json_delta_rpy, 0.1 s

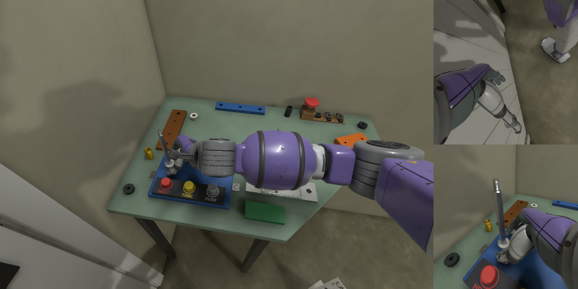R 511 18 839, 10 57 -81, 98 -18 0, 28, tips 15 17 124, 15 76 126, 6 44 74, -10 40 66. L -34 331 403, -62 17 -76, -78 -7 62, 96, tips 15 12 123, 21 -106 124, 4 -106 125, -13 -107 122. Base. Head -16 50. Camera 161 -21 1308, 62 -17 -77, -27 -96 0

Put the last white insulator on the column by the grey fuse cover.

{"right": {"position": {"x": -0.6, "y": -1.9, "z": 15.0}, "rotation": {"roll": -0.2, "pitch": 0.1, "yaw": 0.0}, "grip": 0.30}}
